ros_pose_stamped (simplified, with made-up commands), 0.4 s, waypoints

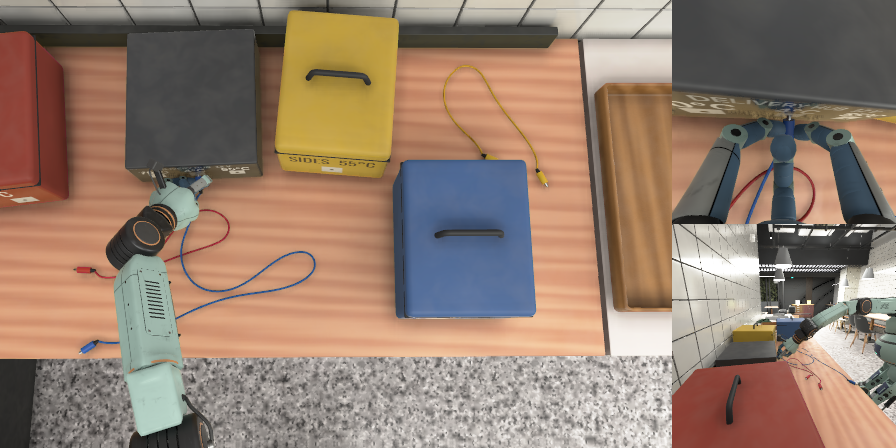R 671 487 42, 65 7 -75, 6 -100 -3, 13, tips 0 -6 141, 6 16 144, 18 -11 95. Base. Camera 512 119 1192, 17 6 -98, 41 -91 2
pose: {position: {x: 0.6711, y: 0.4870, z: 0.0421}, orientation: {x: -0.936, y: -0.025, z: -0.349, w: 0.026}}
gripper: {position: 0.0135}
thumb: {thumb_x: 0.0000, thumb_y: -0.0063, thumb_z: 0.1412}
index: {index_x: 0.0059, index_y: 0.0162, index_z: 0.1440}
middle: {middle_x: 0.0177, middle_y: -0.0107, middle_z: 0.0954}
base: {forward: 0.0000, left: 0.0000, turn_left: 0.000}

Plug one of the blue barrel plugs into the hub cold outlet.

pose: {position: {x: 0.6558, y: 0.4774, z: 0.0429}, orientation: {x: -0.937, y: -0.024, z: -0.347, w: 0.026}}
gripper: {position: 0.0000}
thumb: {thumb_x: 0.0000, thumb_y: 0.0041, thumb_z: 0.1351}
index: {index_x: -0.0009, index_y: -0.0029, index_z: 0.1363}
middle: {middle_x: 0.0178, middle_y: -0.0108, middle_z: 0.0957}
base: {forward: 0.0004, left: -0.0004, turn_left: 0.000}
